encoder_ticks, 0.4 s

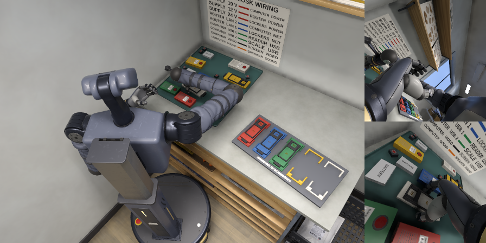R joints 66 36 -78 105 35 -102 102, 554 -182 20, -1 0 -100, 77 -63 0, 66, tips 15 6 124, 24 87 125, 6 87 125, -10 40 66, -21 39 60. L joints -7 12 -22 137 110 -45 19, 268 -23 281, -52 -77 38, -85 41 -34, 52, tips 15 -14 124, 21 -80 125, 4 -80 125, -12 -81 122, -27 -83 109. Torso joints 618. Base. Camera -494 -379 1154, 57 17 -80, 9 -99 -15
2799,2459,1158,3247,2444,889,3203,66,15,6,124,24,87,125,6,87,125,-10,40,66,-21,39,60,1972,2184,1803,3605,3303,1533,2261,52,15,-14,124,21,-80,125,4,-80,125,-12,-81,122,-27,-83,109,618,0,0,2048

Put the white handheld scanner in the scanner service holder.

2799,2459,1158,3247,2443,890,3204,48,15,18,124,23,74,125,6,75,125,-10,40,66,-21,40,60,1972,2184,1803,3605,3304,1533,2260,52,15,-13,124,21,-80,125,4,-80,125,-12,-80,122,-28,-84,110,618,0,0,2048
